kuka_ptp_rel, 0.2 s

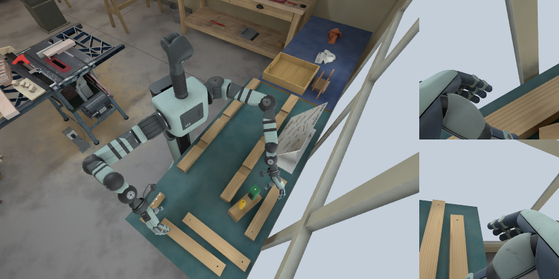R joints 141 94 67 114 72 0 -38, 451 -399 299, 16 43 -89, 94 -34 0, 80, tips 13 -7 104, 18 86 105, 3 86 105, -11 86 102. L joints 97 27 51 77 17 12 -14, 658 118 100, 12 -49 -87, -97 -24 0, 68, tips 13 0 105, 18 -80 106, 4 -81 105, -10 -82 102. Torso joints 813. Base. Camera 723 -348 1206, -43 33 -84, 64 77 -2

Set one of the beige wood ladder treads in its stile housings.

R: PTP_REL {A1 0.08, A2 0.10, A3 0.09, A4 0.20, A5 0.14, A6 0.03, A7 0.09}
R: GRIP(80.6)
L: PTP_REL {A1 -2.29, A2 -2.45, A3 -0.11, A4 -5.38, A5 -1.15, A6 -2.16, A7 -0.31}
L: GRIP(70.1)
